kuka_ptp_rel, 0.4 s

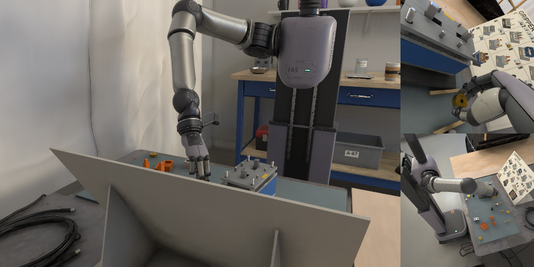R joints 114 36 22 95 2 -4 -72, 530 -152 821, 0 0 -100, 75 66 0, 18, tips 13 23 104, 20 54 105, 6 53 105, -8 35 48. Torso joints 776. Base. Camera 1101 138 1146, -85 -43 -31, -45 89 0

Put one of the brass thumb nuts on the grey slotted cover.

PTP_REL {A1 8.37, A2 -1.82, A3 -3.96, A4 3.10, A5 0.91, A6 -2.88, A7 3.08}
GRIP(2.9)
SET_thumb({thumb_x 0.9, thumb_y 1.1, thumb_z -0.1})
SET_middle({middle_x -0.6, middle_y -1.1, middle_z 0.1})
